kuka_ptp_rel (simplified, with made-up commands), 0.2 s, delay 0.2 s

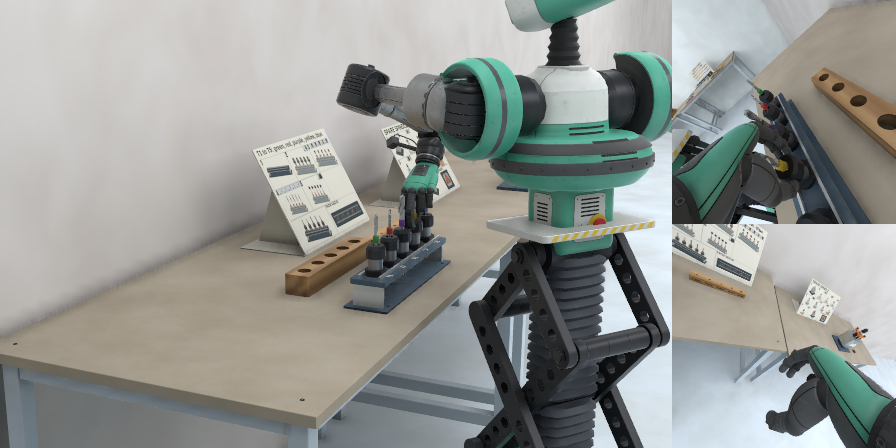R joints 130 118 -115 129 77 -71 8, 356 -421 1061, 0 1 -100, 100 9 0, 58, tips 15 10 124, 24 83 125, 6 83 125, -10 40 66, -22 40 59. L joints 98 19 -115 91 106 -102 -164, 391 110 933, -1 0 -100, 62 -79 0, 36, tips 14 -19 125, 24 -70 125, 7 -71 126, -10 -43 56, -22 -41 51. Torso joints 320. Base. Camera -1479 1286 1473, 86 -45 -24, -46 -89 0

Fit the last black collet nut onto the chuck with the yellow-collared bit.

R: PTP_REL {A1 0.05, A2 0.08, A3 0.16, A4 0.09, A5 0.08, A6 -0.15, A7 -0.02}
R: GRIP(58.4)
L: PTP_REL {A1 -1.24, A2 3.77, A3 1.48, A4 -2.65, A5 7.95, A6 3.94, A7 14.91}
L: GRIP(43.5)
L: SET_thumb({thumb_x 0.2, thumb_y 4.3, thumb_z 0.1})
L: SET_index({index_x 0.0, index_y -4.7, index_z 0.0})
L: SET_middle({middle_x 0.0, middle_y -3.7, middle_z 0.2})
